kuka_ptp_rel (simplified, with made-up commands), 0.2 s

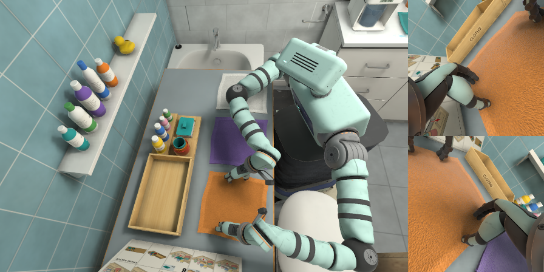R joints 120 5 -73 79 100 -125 147, 502 190 821, 0 0 -100, 99 -12 0, 50, tips 13 8 105, 17 71 105, 4 71 105. L joints 43 83 -6 105 106 -80 27, 583 365 821, 1 0 -100, -91 41 -1, 50, tips 13 -8 105, 17 -71 106, 3 -70 105. Torso joints 77. Base. Camera 601 454 1693, -1 -50 -86, -97 21 -11

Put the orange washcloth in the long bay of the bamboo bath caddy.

R: PTP_REL {A1 -0.28, A2 -0.15, A3 -0.18, A4 -0.08, A5 -0.40, A6 0.24, A7 -0.06}
R: GRIP(50.2)
L: PTP_REL {A1 -0.13, A2 -0.12, A3 -0.02, A4 0.01, A5 -0.19, A6 0.13, A7 -0.07}
L: GRIP(50.3)
